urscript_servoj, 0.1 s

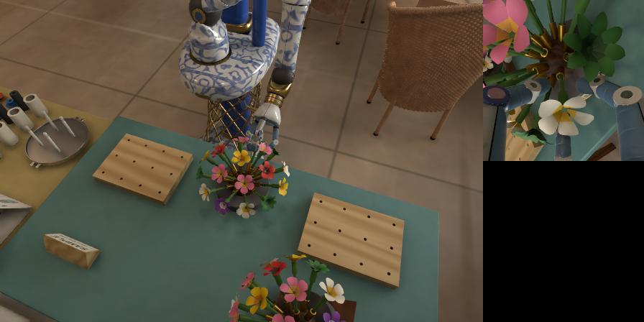R joints -89 49 -19 129 -99 44 0, 378 296 96, 85 -6 -53, -53 6 -85, 34, tips 0 -26 146, 22 12 146, -22 12 147. Torso joints 565. Base. Camera 967 479 867, -55 -22 -81, -35 94 -1
servoj([-1.5514, 0.8542, -0.3293, 2.2601, -1.7240, 0.7598, 0.0037])
rq_move(194)
set_thumb([0.000, -0.026, 0.146])
set_index([0.022, 0.012, 0.146])
set_middle([-0.022, 0.012, 0.147])
set_torso([0.565])
set_base([0.000, 0.000, 0.0000])

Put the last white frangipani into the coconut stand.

rq_move(149)
set_thumb([0.000, -0.038, 0.146])
set_index([0.033, 0.019, 0.147])
set_middle([-0.032, 0.018, 0.147])
set_base([0.000, 0.000, 0.0003])
